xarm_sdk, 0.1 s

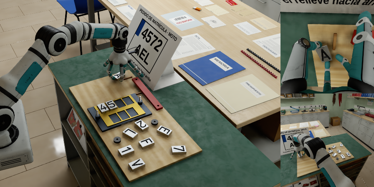R 661 348 882, -1 0 -100, -71 -71 0, 56, tips 0 -37 146, 106 -35 135, 20 28 145, -22 30 146, -107 -35 134. Base. Camera 199 -1145 1990, 28 73 -62, 94 -35 1
arm.set_servo_cartesian([660.8, 347.6, 882.2, 179.7, 0.1, -44.9])
arm.set_gripper_position(303)
arm.move_thumb(0.0, -36.6, 146.0)
arm.move_index(106.4, -34.7, 135.0)
arm.move_middle(20.3, 28.0, 145.2)
arm.move_ring(-21.5, 30.5, 146.2)
arm.move_little(-107.2, -35.1, 133.8)
base.move(0.0, 0.0, 0.0)

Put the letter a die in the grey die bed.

arm.set_servo_cartesian([660.7, 347.5, 881.8, 179.7, 0.2, -44.9])
arm.set_gripper_position(215)
arm.move_thumb(0.0, -31.7, 145.0)
arm.move_index(100.2, -32.7, 139.5)
arm.move_middle(18.7, 25.6, 145.3)
arm.move_ring(-18.7, 25.3, 145.2)
arm.move_little(-101.3, -33.1, 138.8)
base.move(0.1, 0.1, 0.0)
